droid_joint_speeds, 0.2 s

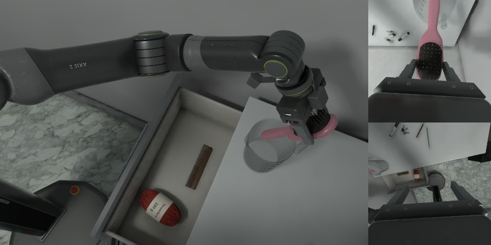R joints 121 -8 5 28 -116 34, 598 89 767, 0 0 -100, 0 -100 0, 110. L joints 42 59 70 57 -81 -7, 662 569 554, 62 0 -79, 0 100 0, 69. Torso joints 929. Camera 561 187 1219, -20 33 -92, 85 52 1

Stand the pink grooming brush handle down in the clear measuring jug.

[0.03, 0.00, -0.07, 0.00, 0.03, -0.02, 0.00, -0.39, -0.12, 0.05, -0.02, 0.37, -0.04, 0.46, 0.000]
